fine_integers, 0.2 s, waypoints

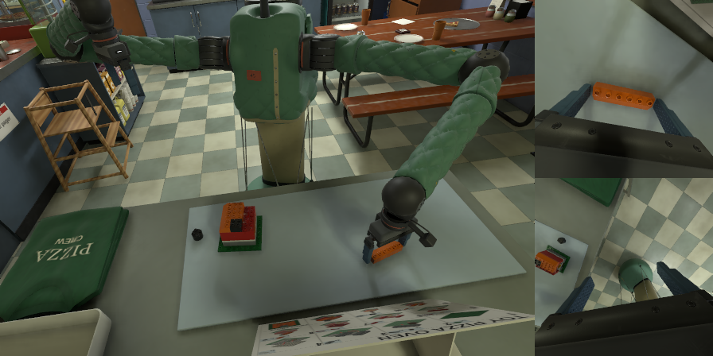R 576 -322 386, 0 0 -100, -52 -85 0, 110. L 793 451 25, 0 0 -100, 57 -82 0, 110. Base. Camera 1290 279 715, -72 -20 -66, -20 98 -8
57637,-32229,38575,-30203,8529,-12,11000,79311,45083,2458,29970,9417,4,10965,0,0,0

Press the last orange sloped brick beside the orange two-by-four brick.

57646,-32275,38555,-30207,8529,-6,11000,79308,45075,2437,29889,9382,25,5702,0,-3,-8
